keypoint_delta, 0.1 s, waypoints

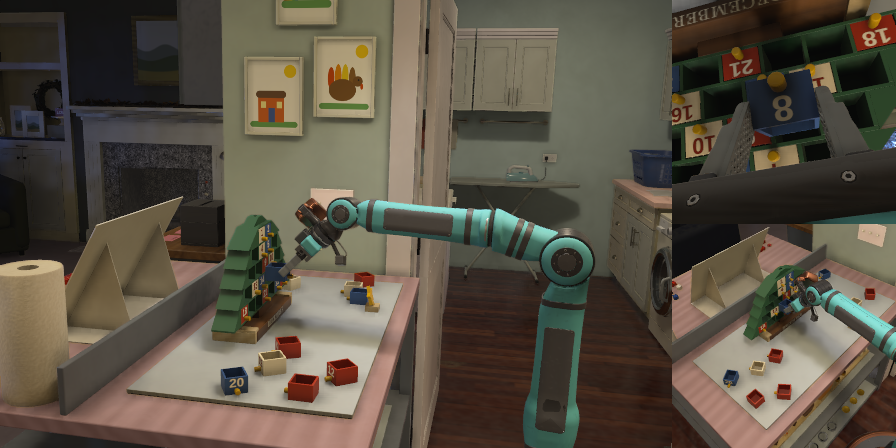R -123 452 1691, -69 71 15, -21 0 -98, 50. Base. Camera 638, 0 19 98, 100 -2 0

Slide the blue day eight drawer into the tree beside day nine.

R496498501496498493498497504 B500500500
